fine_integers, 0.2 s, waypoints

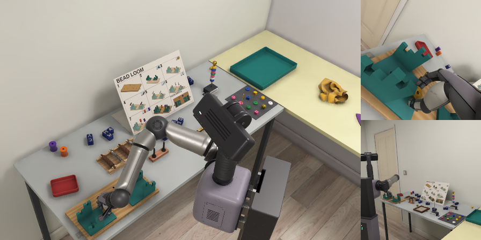R 474 66 839, 0 0 -100, 87 -49 0, 33, tips 12 16 105, 20 61 105, 5 63 106, -8 35 50. Base. Camera -48 847 2210, 22 -70 -68, -93 -35 7
47351,6595,83946,-27054,-15926,-16,3285,1246,1626,10479,2021,6084,10530,544,6259,10576,-816,3476,4966,0,0,0

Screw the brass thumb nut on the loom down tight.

47233,6610,83984,-20999,-23315,-8,3434,1251,1621,10481,2017,6127,10527,541,6318,10572,-816,3371,5414,12,18,-1
